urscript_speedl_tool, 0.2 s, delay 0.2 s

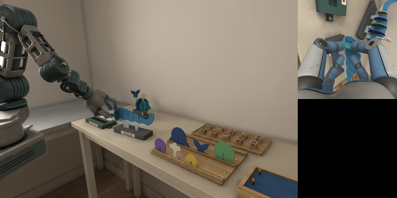R -207 272 901, 43 69 58, 86 -50 -5, 27, tips 0 -22 157, 23 0 158, 0 23 158, -23 0 157. Base. Camera 383, -1 24 97, 100 6 0

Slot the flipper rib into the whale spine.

speedl(in_tool([-0.097, 0.113, -0.074, -0.19, -0.35, 0.56]), a=5)
rq_move(213)
set_thumb([0.000, 0.000, 0.000])
set_index([0.000, 0.000, 0.000])
set_middle([0.000, 0.000, 0.000])
set_ring([0.000, 0.000, 0.000])
set_base([0.000, 0.000, 0.00])
